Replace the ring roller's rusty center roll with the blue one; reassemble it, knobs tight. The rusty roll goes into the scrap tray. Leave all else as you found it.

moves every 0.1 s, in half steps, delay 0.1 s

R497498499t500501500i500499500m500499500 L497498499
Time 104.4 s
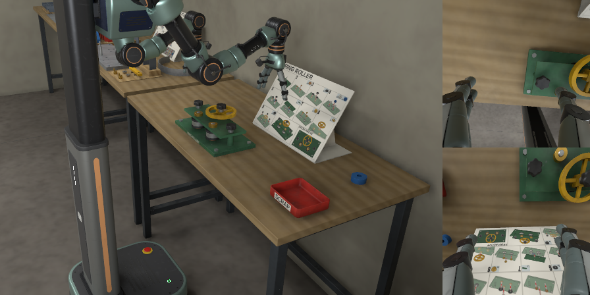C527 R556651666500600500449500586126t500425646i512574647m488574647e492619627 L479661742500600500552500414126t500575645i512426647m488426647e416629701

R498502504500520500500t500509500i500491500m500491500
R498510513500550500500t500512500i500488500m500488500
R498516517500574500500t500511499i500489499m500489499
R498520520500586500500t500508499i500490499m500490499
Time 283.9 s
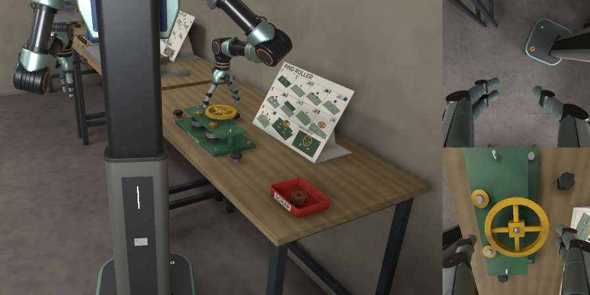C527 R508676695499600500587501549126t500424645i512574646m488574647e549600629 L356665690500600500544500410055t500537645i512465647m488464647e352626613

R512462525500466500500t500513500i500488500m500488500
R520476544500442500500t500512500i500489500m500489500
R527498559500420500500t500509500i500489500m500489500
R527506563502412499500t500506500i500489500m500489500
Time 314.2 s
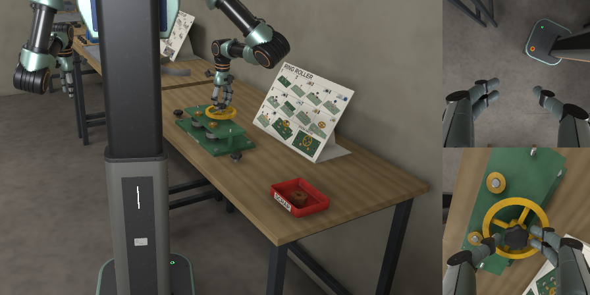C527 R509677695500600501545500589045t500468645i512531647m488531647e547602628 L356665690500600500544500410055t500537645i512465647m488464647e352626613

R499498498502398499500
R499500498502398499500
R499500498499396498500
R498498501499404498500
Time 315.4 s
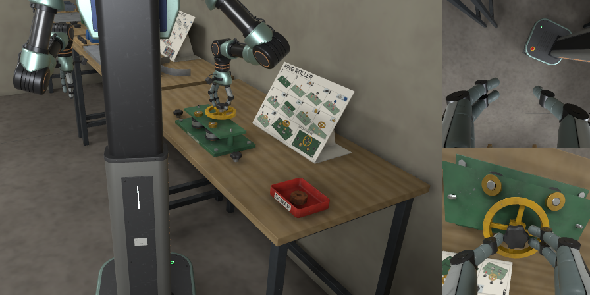C527 R508677695500600500430500571037t500472646i512526647m488526647e547602628 L356665690500600500544500410055t500537645i512465647m488464647e352626613

Rt500506500i500495500m500495500
Rt500501500i500495500m500494500
Rt500506498i500496499m500496499
R499500498t500516494i500489496m500489496
Rt500525490i500483494m500483494
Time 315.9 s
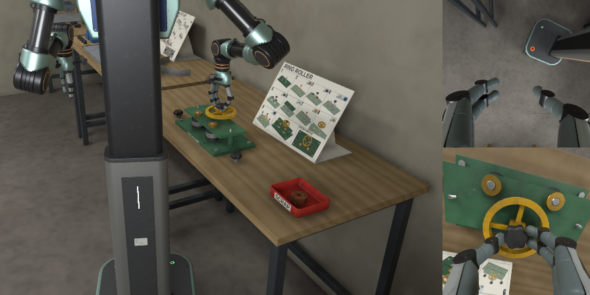C527 R508677696500600500430500571032t500474646i512524647m488524647e547602628 L356665690500600500544500410055t500537645i512465647m488464647e352626613

Rt500526489i500481493m500481493
R499498498500506500500m500481493
R499498498500544500500
R499498498500586500500
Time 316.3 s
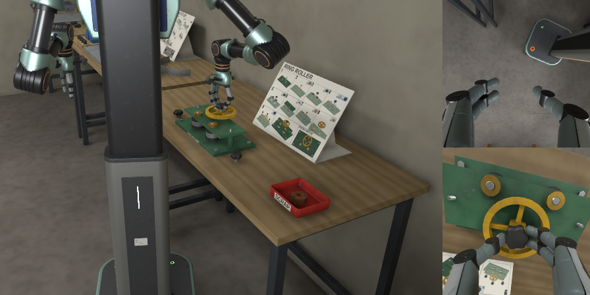C527 R509678695500600501440499580030t500476645i512523646m488523646e547602628 L356665690500600500544500410055t500537645i512465647m488464647e352626613

R499498498500606500500
R499498498500608500500
R499498498500608500500
R499498498501608502500
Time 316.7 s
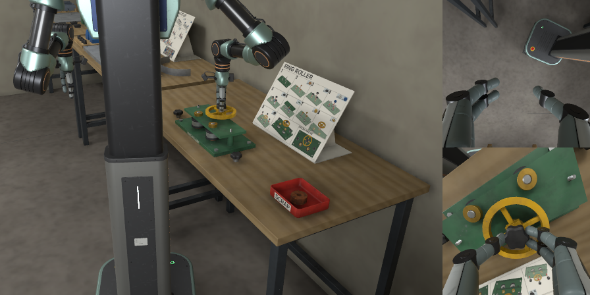C527 R509678695500600500507500600030t500476645i512523646m488523646e547602628 L356665690500600500544500410055t500537645i512465647m488464647e352626613

R499498498501608502500
R497498499500608500500
R497498499500608500500
R499498498501604502500
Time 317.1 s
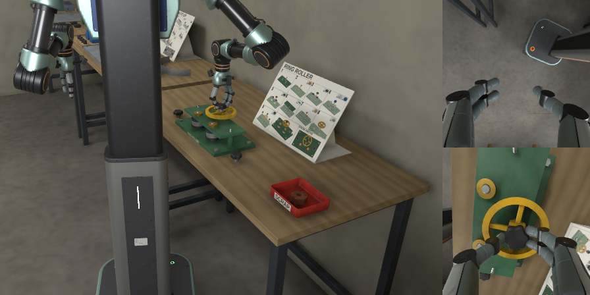C527 R509678695500600501578499563030t500476645i512523646m488523646e547602627 L356665690500600500544500410055t500537645i512465647m488464647e352626613

R499498498501596502500
R498498501500586500500
R498498501500572500500
R500498500500560500500t500522491i500483494m500482494
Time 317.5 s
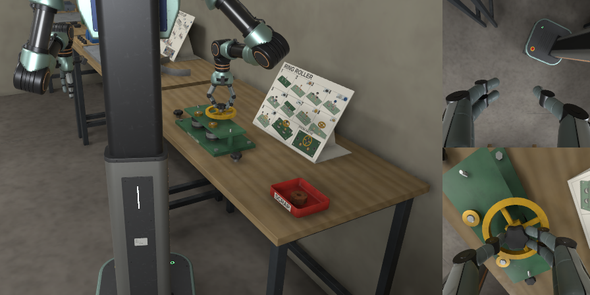C527 R509678695500600501600500498030t500476645i512523646m488523646e547602627 L356665690500600500544500410055t500537645i512465647m488464647e352626613

R500498500501548502500t500525490i500481493m500480493
R498498501501540502500
R500498500500530500500i500482494
R500498500500522500500
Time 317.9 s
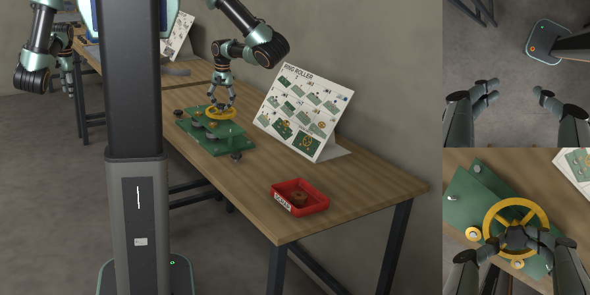C527 R508678695500600501594500465030t500476645i512523646m488523646e547602628 L356665690500600500544500410055t500537645i512465647m488464647e352626613

R500498500500514500500
hold
R501498502
hold
Rt500519494i500486496m500487496
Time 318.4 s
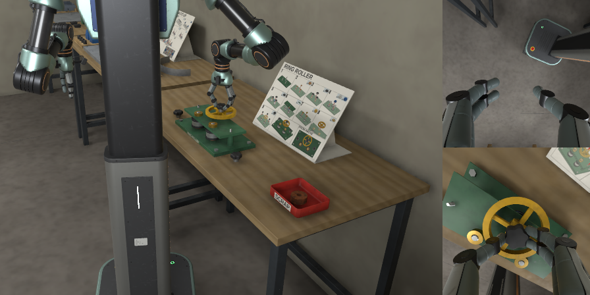C527 R508678695500600500591500458029t500476645i512522646m488522646e547602627 L356665690500600500544500410055t500537645i512465647m488464647e352626613

Rt500506498i500495499m500495499
Rt500499500i500501500m500501500
Rt500498500i500502500m500502500
Rt500497500i500503500m500503500
Rt500497500i500504500m500504500
Rt500489500i500511500m500513500
Rt500491500m500513500
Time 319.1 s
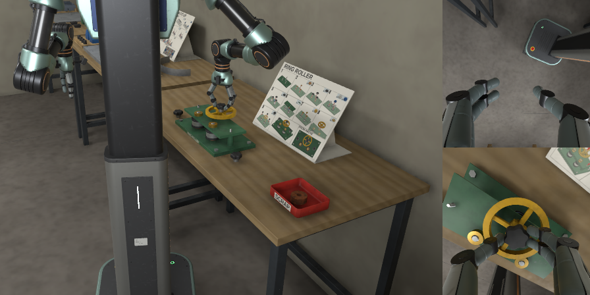C527 R508678695500600501591500458037t500472646i512526647m488526647e547602628 L356665690500600500544500410055t500537645i512465647m488464647e352626613

Rm500508500
Rm500502500
R499496498
R499478498
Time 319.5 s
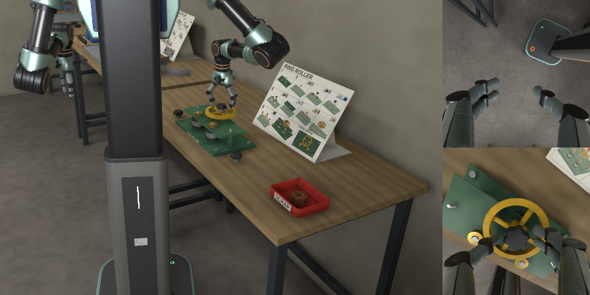C527 R509678696500600501591500458055t500464645i512535647m488537647e547602628 L356665690500600500544500410055t500537645i512465647m488464647e353626613

R498460501500498500500
R496450509500490500500
R491452521500480500500
R483472539500464500500
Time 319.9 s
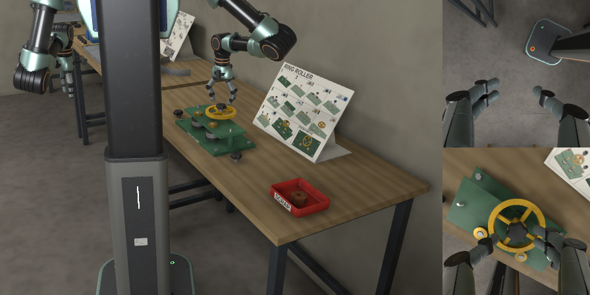C527 R508669697500600501593500463055t500463645i512536647m488536647e555595635 L356665690500600500544500410055t500537645i512465647m488464647e353626613

R477498552500450500500
R472510560500444500500
R470512565499438498500
R468516573499430498500
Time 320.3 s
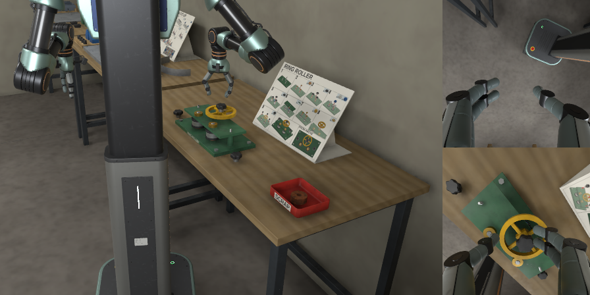C527 R504668707500600501600500493056t500463645i512536647m488536647e541611636 L357665690500600500544500410055t500537645i512465647m488464647e353626613

R469516575500430500500
R472516571502434499500
R478512554502446499500
R484508537502460499500
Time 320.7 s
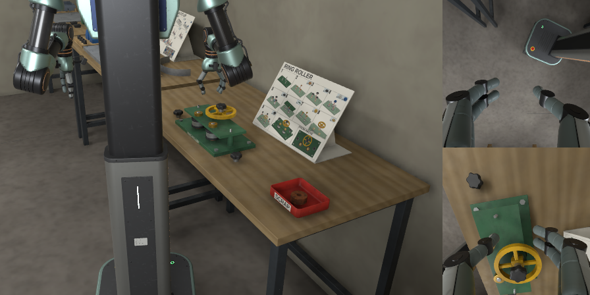C527 R496673725500600500588500548056t500463645i512536647m488536647e515628650 L356665690500600500544500410055t500537645i512465647m488464647e353626613

R492504518502480499500
hold
hold
hold
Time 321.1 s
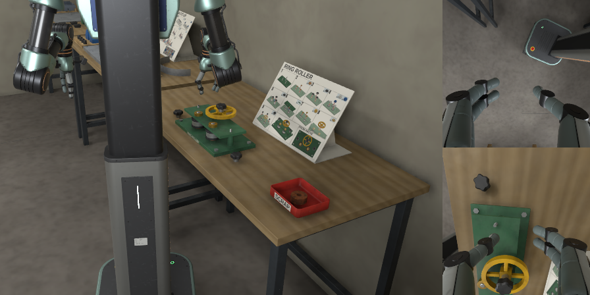C527 R495674729500600501580500559056t500463645i512536647m488536647e512629652 L356665690500600500544500410055t500537645i512465647m488464647e352626613

R502498499500500500500
hold
B500500499
B499502495
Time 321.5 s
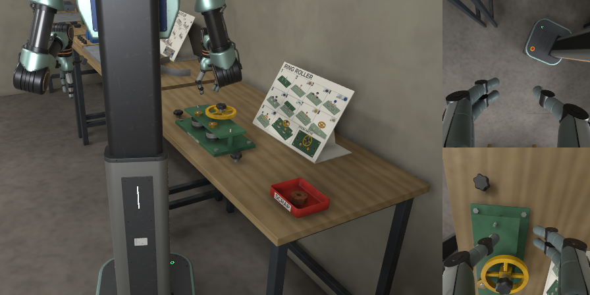C527 R495674729500600500580500559056t500463645i512536647m488536647e512629652 L356665690500600500544500410055t500537645i512465647m488464647e352626613

B497504487
B495507478
B493510469
B492513462
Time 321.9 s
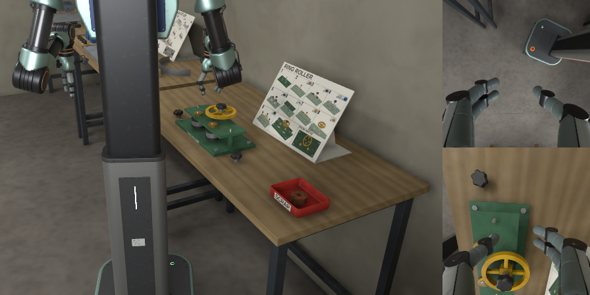C527 R498674726500600500583500556056t500463645i512536647m488536647e511629648 L357665692500600500541500409055t500537645i512465647m488464647e351626614

B491515455
B489517448
B488519441
B487521436
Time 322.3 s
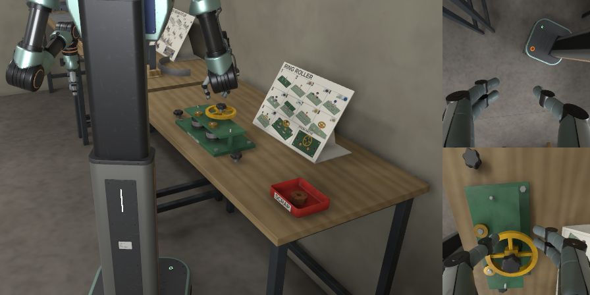C527 R504674711500600500590500545056t500463645i512536647m488536647e507629632 L361665696500600500528500404055t500537645i512465647m488464647e343626621

B486523430
B486524427
B485525424
B484526421
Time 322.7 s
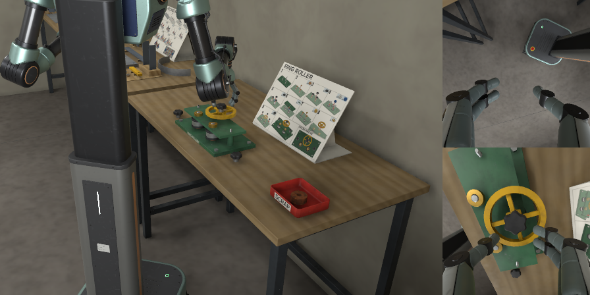C527 R511674684500600501598500522056t500463645i512536647m488536647e494629604 L368665704500600500504500400055t500537645i512465647m488464647e333626637

B484527419
B485527420
B485526421
B485526422
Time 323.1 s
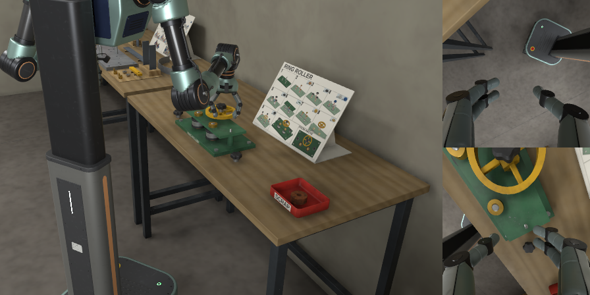C527 R511673655500600501600500497056t500463645i512536647m488536647e474629582 L378665709500600500479500402055t500537645i512465647m488464647e327626653

B485526423
B485525424
B486523429
B486522433
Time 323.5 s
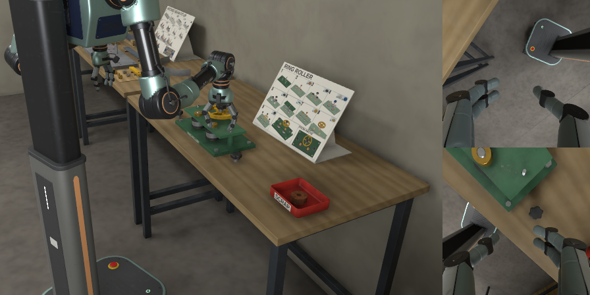C527 R504673628500600500596500474056t500463645i512536647m488536647e452629566 L387665713500600500457500410055t500537645i512465647m488464647e325626670

B487520437
B488518443
B490517449
B492514457
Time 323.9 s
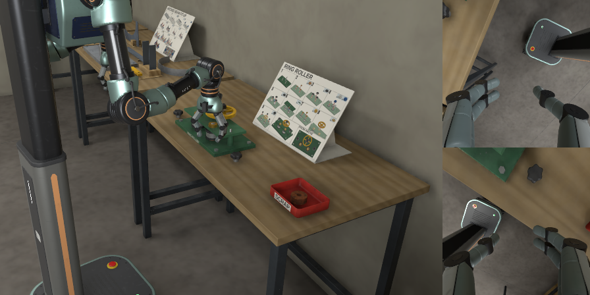C527 R496673610500600500591500458056t500463645i512536647m488536647e437629559 L395665713500600500443500418055t500537645i512465647m488464647e326626679

B493511464
B494509472
B495507481
B497504488
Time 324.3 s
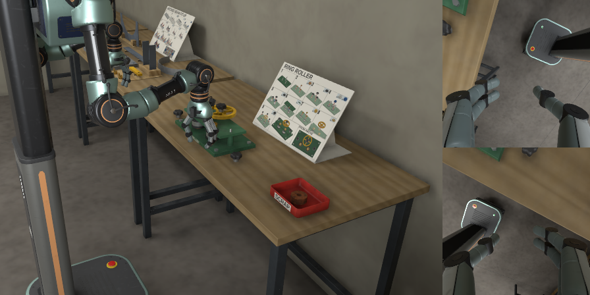C527 R489673599501600500585500448056t500463645i512536647m488536647e424629555 L400665713500600500434500425055t500537645i512465647m488464647e327626688

hold
hold
hold
hold
